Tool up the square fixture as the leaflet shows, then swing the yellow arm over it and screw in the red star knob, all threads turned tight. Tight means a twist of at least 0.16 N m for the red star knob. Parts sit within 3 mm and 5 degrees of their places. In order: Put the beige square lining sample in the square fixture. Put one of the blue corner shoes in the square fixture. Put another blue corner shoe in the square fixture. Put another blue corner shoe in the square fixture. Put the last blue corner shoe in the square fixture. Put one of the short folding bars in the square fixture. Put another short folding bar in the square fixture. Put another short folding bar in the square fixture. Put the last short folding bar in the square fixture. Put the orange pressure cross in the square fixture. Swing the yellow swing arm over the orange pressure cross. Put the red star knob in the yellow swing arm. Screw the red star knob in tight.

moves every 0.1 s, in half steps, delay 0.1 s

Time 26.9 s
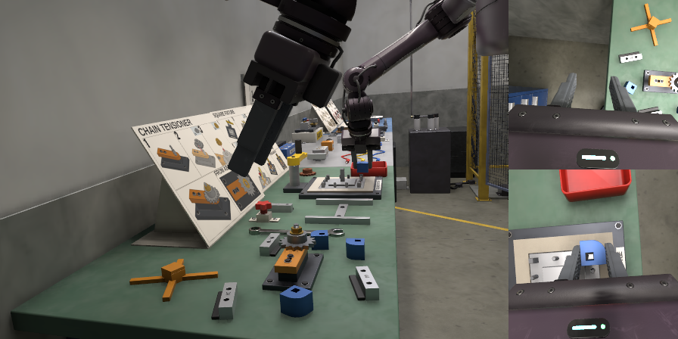C511 R580566575515586548596500470033e632463542 L497520358453587515530500595048e564406305

R499496497
hold
hold
R501502498499502502500
R501506498
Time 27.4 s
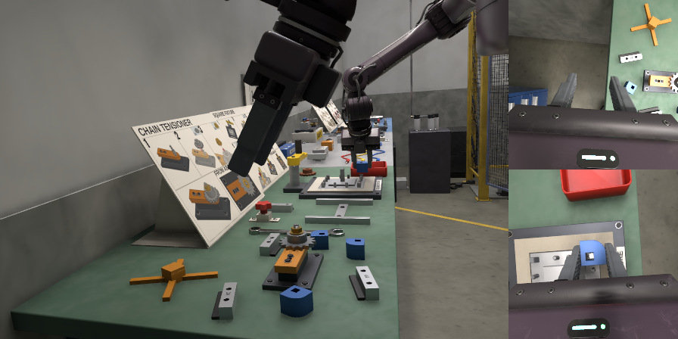C511 R580566575515587548595500470033e632463542 L497520358453587515530500595048e564406305

R502510497500502500500
R502514497
R501516498
R501516498
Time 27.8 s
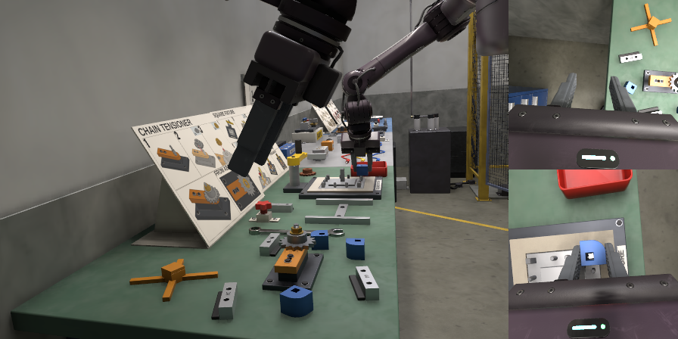C511 R580570574516587547595500469033e631465541 L497520358453587515530500595048e564406305

R501514498
R501510498
hold
hold
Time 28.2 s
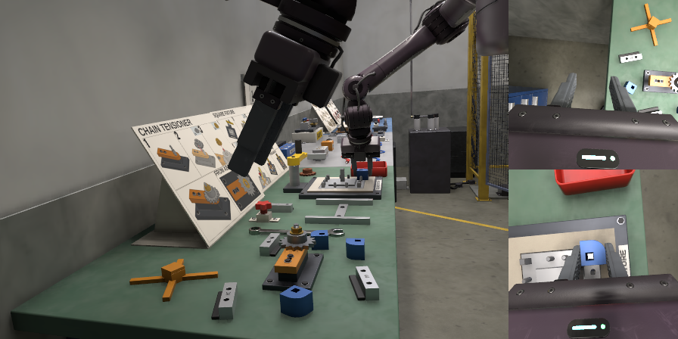C511 R580572574515587548595500469033e630466541 L497520357453587515530500595048e564406305

hold
R501500498499500502510
R501500498499500502508
hold
hold
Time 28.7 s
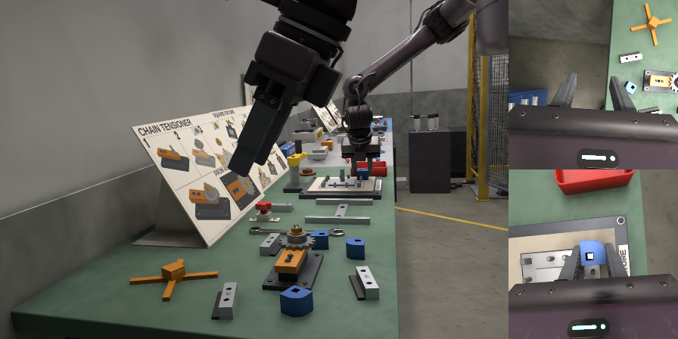C511 R580572574515587547595501469043e630466541 L497520358453587515530500595048e564406305

R503492499
R503482499
R501466498
R501446498
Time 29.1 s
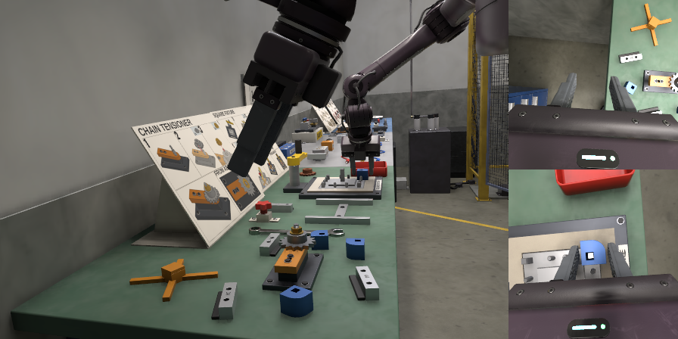C511 R580570574515587547595501469041e632464542 L497520358453587515530500595048e564406305

R496428491500498500500
R487414482500492500500
R474416465499486502500
R456432444499478506500
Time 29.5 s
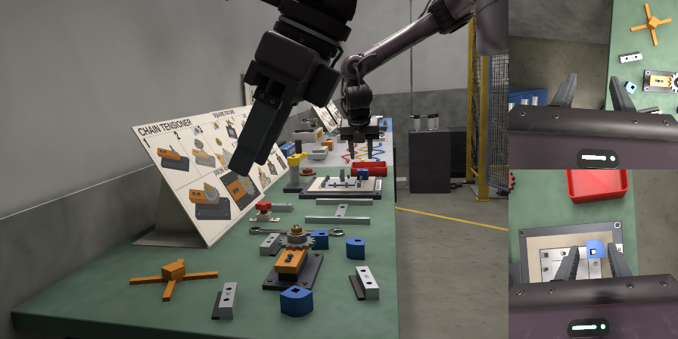C511 R578553572512587548596501473041e635458542 L497520358453587515530500595048e564406305

R442454427498470512500
R436476417497464519500
R436492410492462523500
R438500406489460524500
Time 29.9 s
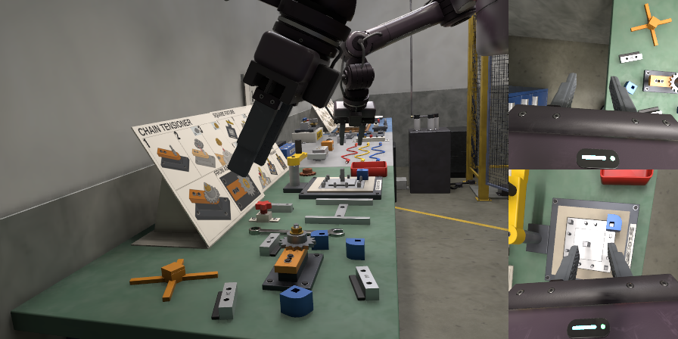C511 R564545555491588546599512497041e638455542 L497520357453587515530500595048e564406305

R442500402488460521500
R451500399489462517500
R454498397492462510500
R461500396495462504500
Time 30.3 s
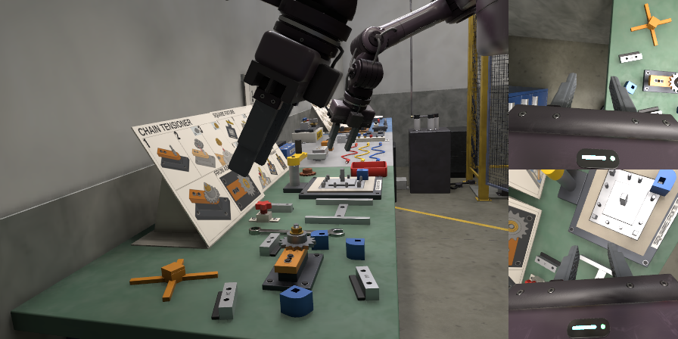C511 R552545533467589533594526524041e638455542 L497520357453587515530500595048e564406305

R465500394497464501503
R470498394500466500500
R471498395500466500500e446544498
R476500395498466499500
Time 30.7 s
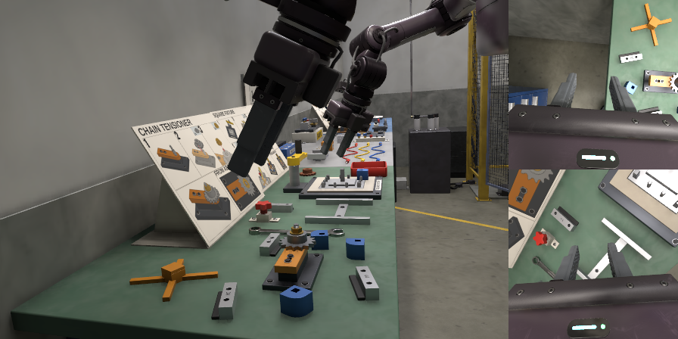C511 R543545507459589520582527551044e629465542 L497520357453587515530500595048e564406305

R479498394500464500500
R482500392500464500500
R484498393504466497500
R487498395509468496500e398556462
